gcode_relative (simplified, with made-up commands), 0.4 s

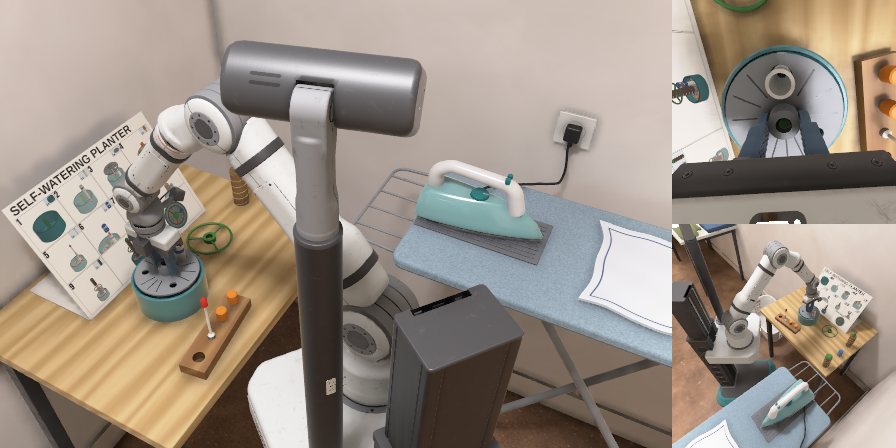R 516 283 102, 4 -7 -100, -80 -59 1, 33. Base. Camera -537 329 1107, 68 -29 -67, -40 -91 -1

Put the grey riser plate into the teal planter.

G91 G1 X0.0 Y-0.2 Z-33.0 A0.0 B0.0 C0.0 S0.0
